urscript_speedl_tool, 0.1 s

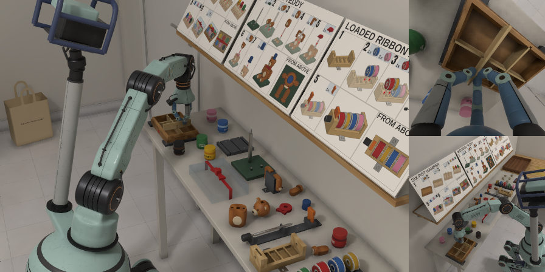R -89 1007 1951, -1 100 -1, -42 0 91, 0, tips 0 -9 146, 5 5 146, -6 4 146. Base. Camera 1065, 0 48 87, 100 0 0

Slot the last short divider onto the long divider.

speedl(in_tool([-0.002, -0.001, 0.026, 0.04, -0.02, 0.00]), a=5)
rq_move(207)
set_thumb([0.000, 0.000, 0.000])
set_index([0.000, 0.000, 0.000])
set_middle([0.000, 0.000, 0.000])
set_base([0.000, 0.000, 0.00])
